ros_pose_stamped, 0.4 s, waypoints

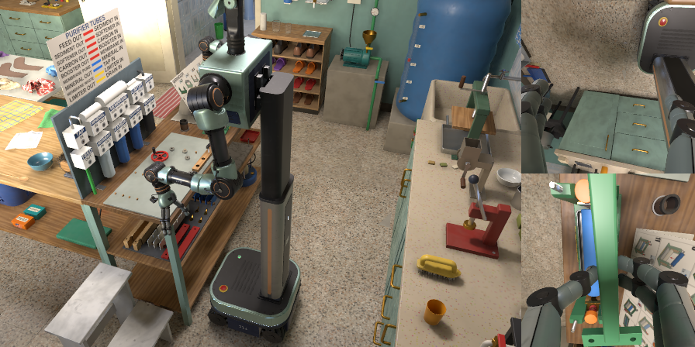R 454 -553 261, 0 1 -100, 99 17 0, 16, tips 0 -17 145, 12 16 146, -12 16 146. L 225 312 76, -36 17 -92, -5 -99 -16, 126, tips 0 75 145, 12 -74 147, -12 -74 147. Base. Camera -515 1336 1293, 26 -74 -62, -94 -33 -1
right_pose: {position: {x: 0.4542, y: -0.5528, z: 0.2606}, orientation: {x: -0.645, y: -0.764, z: -0.002, w: 0.005}}
right_gripper: {position: 0.0161}
right_thumb: {thumb_x: 0.0000, thumb_y: -0.0171, thumb_z: 0.1452}
right_index: {index_x: 0.0115, index_y: 0.0161, index_z: 0.1462}
right_middle: {middle_x: -0.0115, middle_y: 0.0161, middle_z: 0.1464}
left_pose: {position: {x: 0.2246, y: 0.3116, z: 0.0765}, orientation: {x: -0.979, y: 0.011, z: 0.187, w: 0.083}}
left_gripper: {position: 0.1261}
left_thumb: {thumb_x: 0.0000, thumb_y: 0.0751, thumb_z: 0.1454}
left_index: {index_x: 0.0115, index_y: -0.0741, index_z: 0.1465}
left_middle: {middle_x: -0.0115, middle_y: -0.0741, middle_z: 0.1465}
base: {forward: 0.0000, left: 0.0000, turn_left: 0.000}

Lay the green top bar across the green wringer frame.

right_pose: {position: {x: 0.4224, y: -0.5864, z: 0.2517}, orientation: {x: -0.679, y: -0.734, z: -0.002, w: 0.004}}
right_gripper: {position: 0.0012}
right_thumb: {thumb_x: 0.0000, thumb_y: 0.0055, thumb_z: 0.1344}
right_index: {index_x: 0.0115, index_y: -0.0018, index_z: 0.1383}
right_middle: {middle_x: -0.0115, middle_y: -0.0013, middle_z: 0.1390}
left_pose: {position: {x: 0.2233, y: 0.3108, z: 0.0770}, orientation: {x: -0.979, y: 0.011, z: 0.186, w: 0.084}}
base: {forward: 0.0002, left: -0.0001, turn_left: 0.000}
